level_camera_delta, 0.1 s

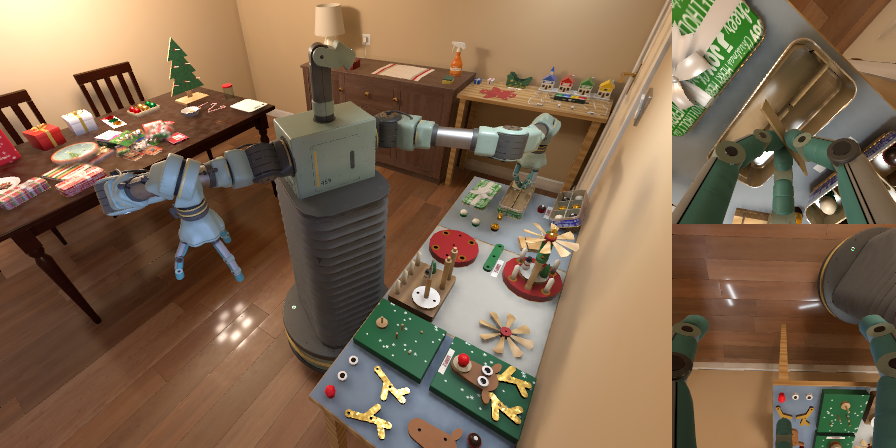R -319 565 549, 0 100 0, 91 0 42, 142, tips 0 -82 147, 71 41 147, -71 41 147. L 689 765 1096, 0 100 0, 84 0 54, 0, tips 0 9 147, 6 -5 147, -6 -5 146. Base. Camera 849, -4 64 76, 100 6 0

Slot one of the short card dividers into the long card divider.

R500500500500500500500 L505500517500494500499t500491496i490507494m509506494 B500500500
